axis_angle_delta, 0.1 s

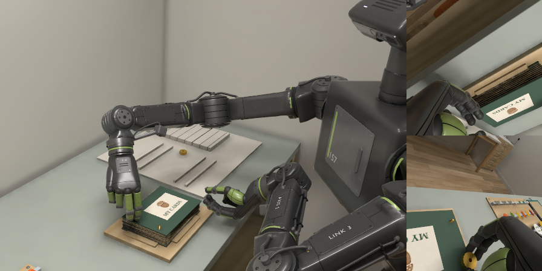R 553 -120 917, -3 3 -100, -8 100 4, 17, tips 14 31 124, 24 64 125, 6 61 125, -10 41 57, -21 40 52. L 359 -142 938, 82 -57 0, 6 10 99, 14, tips 15 -32 124, 24 -61 125, 6 -61 125, -10 -40 66, -22 -40 59. Base. Camera 567 738 1528, -18 -89 -42, -98 17 7

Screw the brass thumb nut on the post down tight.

right position: -0.2 -0.1 0.0; rotation: -0.04 0.03 -1.00 21.0; gripper: 0.2; thumb: 0.2 1.2 -0.4; index: -0.1 -0.5 -0.1; middle: 0.0 -0.3 -0.1; ring: -0.1 0.1 -0.1; little: 0.0 0.1 -0.1
left position: -0.1 -0.1 0.0; gripper: 1.4; thumb: 0.0 0.0 0.0; index: 0.0 0.0 0.0; middle: 0.0 0.0 -0.1; ring: 0.0 0.0 0.0; little: 0.0 0.0 0.0
base: 0.0 0.0 0.0
